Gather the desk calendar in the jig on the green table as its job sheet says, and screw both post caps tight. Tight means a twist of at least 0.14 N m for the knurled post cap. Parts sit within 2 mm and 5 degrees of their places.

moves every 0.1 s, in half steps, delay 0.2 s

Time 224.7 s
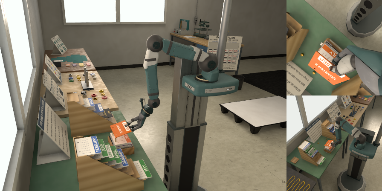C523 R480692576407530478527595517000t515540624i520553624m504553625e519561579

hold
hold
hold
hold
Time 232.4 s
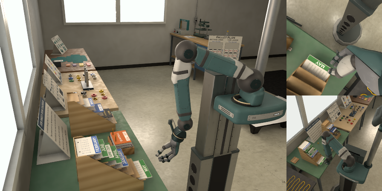C523 R528695505417553486552584514014t515532624i521562626m504562625e550555504

R428462486501496498500
R416456483501496498500
R414454482499498497500
R411452483499498497500
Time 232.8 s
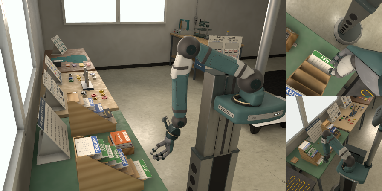C523 R518690503417554485552584515014t515532624i521562626m504562625e553550503

R411452483501498498500
R412452481501498498500
R412454481501498498500
R412454481502498496500
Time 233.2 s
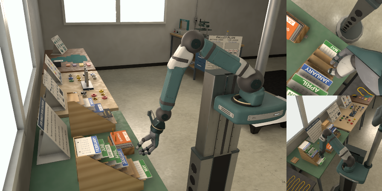C523 R501681500418556484553583516014t515532624i521562626m504562625e556544502

R414462482501498494500
R417472481501498494500
R426486478501498492500
R439496480500498489500
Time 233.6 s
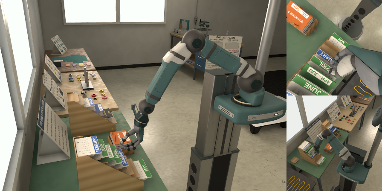C523 R480670495421559483556581517014t515532624i521562626m504562625e556544501

R456502485502498490500
R474504491501498494500
R488502497
R498500499500500500500
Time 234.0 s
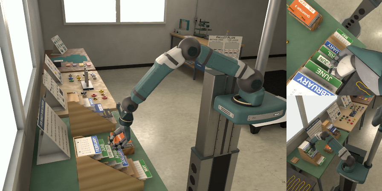C523 R466669491426565482562576519014t515532624i521562626m504562625e552552499

R500500500
hold
hold
hold
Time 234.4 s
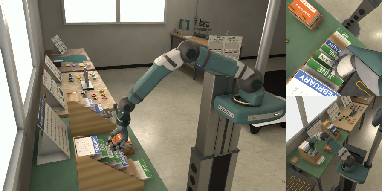C523 R465669491427566482563575519014t515532624i521562626m504562625e551554499

R488504497
R476506494
R475508491
R477504492
R479500493500498500500
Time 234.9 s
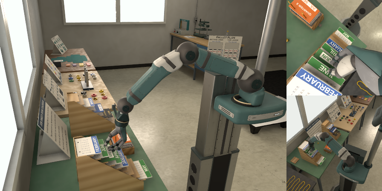C523 R463670491427566482563575519014t515532624i521562626m504562625e550557499

R481500494
R489500495
R496500498
hold
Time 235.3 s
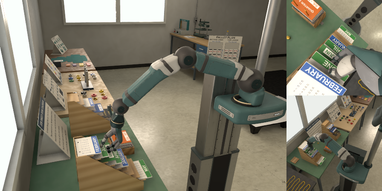C523 R458671489427566482563575520014t515532624i521562626m504562625e548561498

hold
Rt500504500i500495500m500495500
hold
Ri500494499m500495500
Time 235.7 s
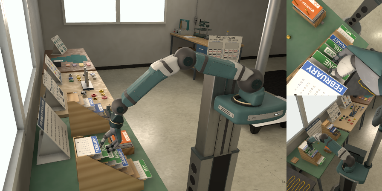C523 R457671488427566482563575520014t515532624i521562626m504562625e548562498

Rt500499500i500499499m500495500
Rm500495500
Rm500497500
Rt501508498i500495499m500499499
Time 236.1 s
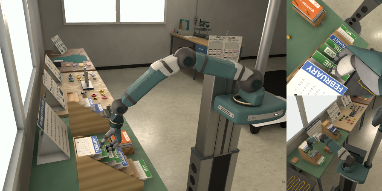C523 R457671488427566482563575520007t515535624i521557625m504557625e548561498

Rt502517495i499490497m500497497
R502500501499500502500t503521492i499487495m500495496
R507500503498500510500t502519493m500494497
R514502504498500519500m501493497
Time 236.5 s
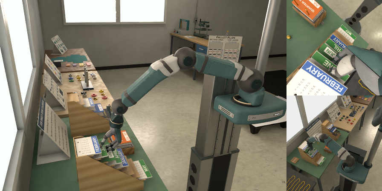C523 R457671488427566482563575520004t515536624i521556625m504555625e548561498

R517500505496502524500
R521500507497502527500
R523500508496500529500
R523502508496500529500
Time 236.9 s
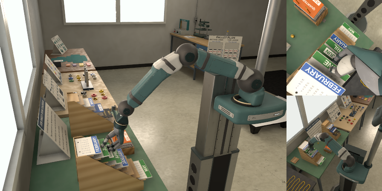C523 R459671489419555481552583518001t515538623i521554624m505554625e550556498

R525502509496502529500
R526502509496502529500
R534502513497500527500
R544502515498502525500
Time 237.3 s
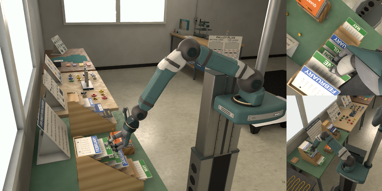C523 R463670491409536480533593515000t515538623i521554624m505553624e552552499

R555500518497502521500
R566502523499502517500
R577504528499504517500
R587510532497506516500
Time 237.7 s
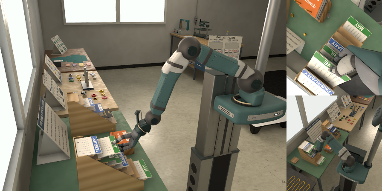C523 R471670493404519481517598513000t515538623i520553624m505552624e553551500

R590524533498506514500
R587536532500504509500
R583546530500506504500
R583552530499506502500
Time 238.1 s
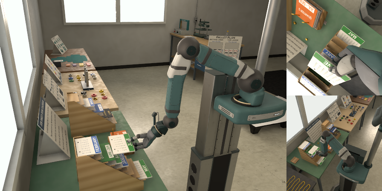C523 R491672501402506484505599511000t515538623i520553623m505552624e551552503

R582556527500506500500
R581554529500506500500t501518493i500491497
R581554529499508502500
R577552528499508502500
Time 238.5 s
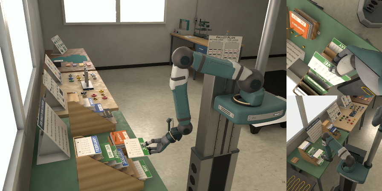C523 R509683507401505488504599511000t515538623i520553623m505552624e547564506

R565542522500506500500
R546530516500504500500
R525516509
hold
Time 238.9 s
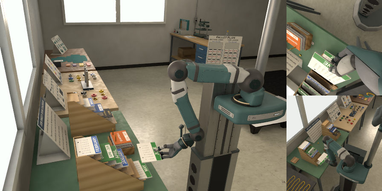C523 R524693512400504493504599511000t515538623i521552624m505552624e544580510

R499500502500500500500
R499500502
hold
hold
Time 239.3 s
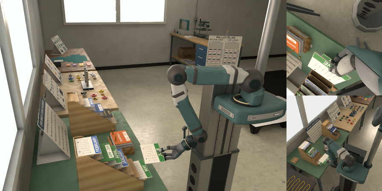C523 R529696514400504494504599511000t515538623i521552624m505552624e544584511

B498500500
B490500500
B479500500
B468500500
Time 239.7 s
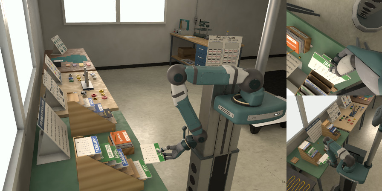C523 R529696514400504494504599511000t515538623i521552624m505552624e543584511

B458500500
B450500500
B443500500
B438500500
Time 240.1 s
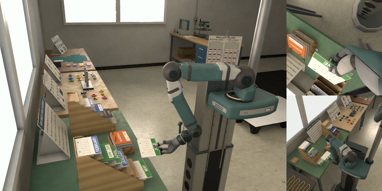C523 R524696526400504494504599511000t515538623i521552624m505552624e539584524

B435500500
B434500500
Rm500496499 B435500500
B438500500
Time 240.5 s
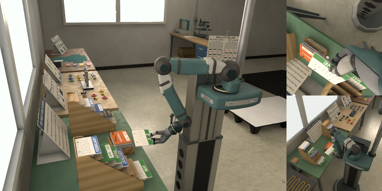C523 R514696555400504494504599511000t515538623i521552624m505552624e530584548

B442500500
B448500500
B457500500
B466500500
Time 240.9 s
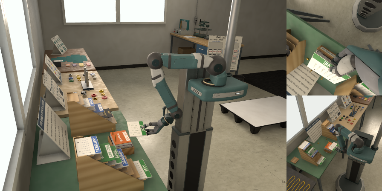C523 R505696580400504494504599511000t515538623i521552624m505553625e521584574

B476500500
B487500500
hold
hold
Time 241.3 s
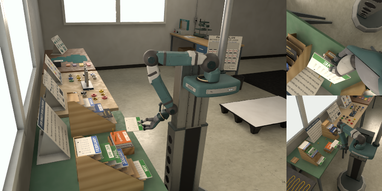C523 R500696592400505494504599511000t515538623i521552624m505553625e516584589

hold
hold
Rt502518493m500494497
hold
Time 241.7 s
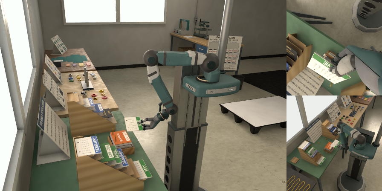C523 R500696592400504494504599511000t515538623i521552624m505553625e515584590

hold
R482494486500496496500
R463486470500490491500
R449482458501488487500
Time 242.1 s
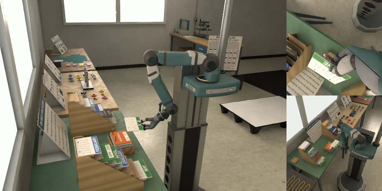C523 R500696592400505494504599511000t515538623i521552624m505553625e515584590

R443482451502486486500
R443486455502488486500
R445492465501492487500
R454500475500494489500
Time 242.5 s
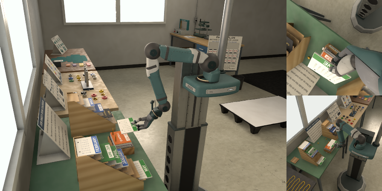C523 R489692583402514485512598513000t515538623i521552624m505553625e517572583

R465506485501496492500
R482504492
hold
hold
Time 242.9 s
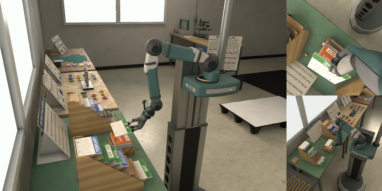C523 R480693578404521481519597514000t515538623i521552624m505553625e518566580

hold
R502506501498502499500
R501510503
R499512502
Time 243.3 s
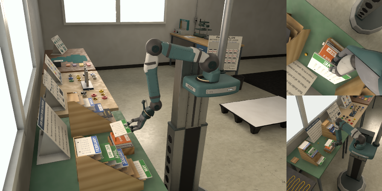C523 R479693578404521481519597514000t515538623i521552624m505553625e518566579

R500514500
R500516500
R500514500
R502514501
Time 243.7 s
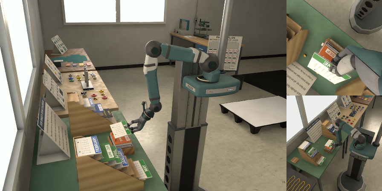C523 R480696578404521482519597513000t515538623i521552624m505553625e518568579

R502514501
R500508500
hold
hold
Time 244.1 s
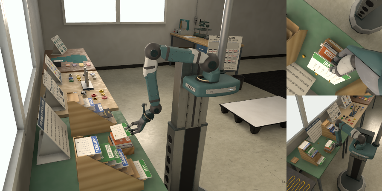C523 R480699578404521482519597513000t515538623i521552624m505553625e517572579

R500504500499500497500t502514495i499494497m500496498
R500508500500500496500t501505498i500498499m500499499
R500508500500500496500t500499500i500501500m500501500
R500508500501500494500t500497500i500503500m500503500
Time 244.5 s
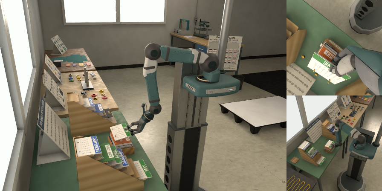C523 R479700578404522482520597513000t515538624i521553624m505553625e517572579

R500506500500500489500t500496500i500504500m500505500
R500504500502500486500
R498502499501500483500t500499500m500502500
R497500501501500483500i500501500
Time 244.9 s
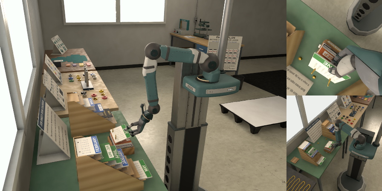C523 R480702578406529483527595514007t515534624i521556624m505557625e517572579

R497502501502500481500
R497502501502500481500
R498502499501500483500
R498502499501500483500
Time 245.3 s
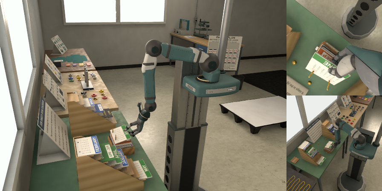C523 R479703578410541483539591515009t515534624i522558624m505559625e518567580

R504502502503500484500
R511502505501500487500
R520504509501502492500
R530502511501502494500
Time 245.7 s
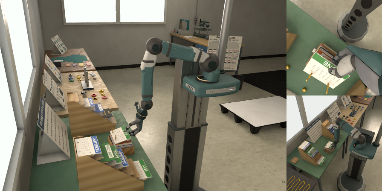C523 R480704579416552484550585516009t515534624i522558624m505558625e519564580

R546492516499504497500
R559478520500504500500m500502500
R560466522499504502500t500499500i500502500m500503500
R555462520499504502500t500498501i500502501
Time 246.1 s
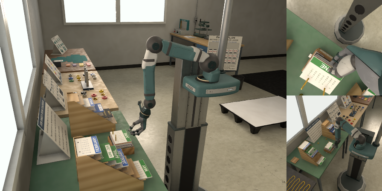C523 R486704581418555485553584515009t515534624i522558624m505558625e519563581

R537472514499504502500i500503501
R521484507
R509492504
Rm499500500
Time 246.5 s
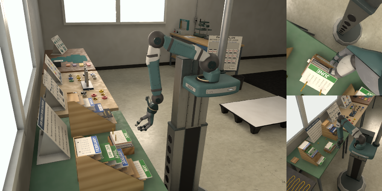C523 R498696585417554488552584513014t515532624i522560625m505561625e521556584

hold
hold
hold
B503500500
B511500500
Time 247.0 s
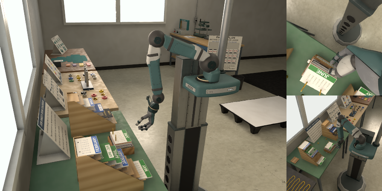C523 R499695586416554488552584513014t515532625i522561625m504561625e522555584

B523500500
B535500500
B545500499
B553500499
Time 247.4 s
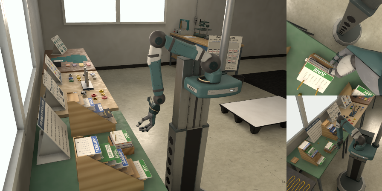C523 R501695579417554488552584513014t515532625i522561625m504561625e523555579

B559500499
B563500499
B564500499
B563500499
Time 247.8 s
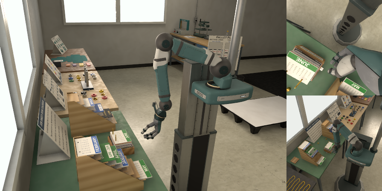C523 R508695560416554488552584513014t515532625i522561625m504561625e531555558

B559500499
B554500500
B546500500
B536500500
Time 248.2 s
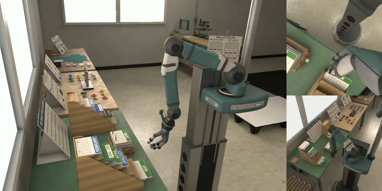C523 R518695532416554489552584513014t515532625i522561625m504561625e540555533

B525500499
B513500500
hold
hold
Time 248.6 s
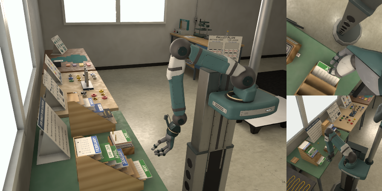C523 R523695518416554489552584513014t515532625i522561625m504561625e546555518

hold
hold
hold
hold
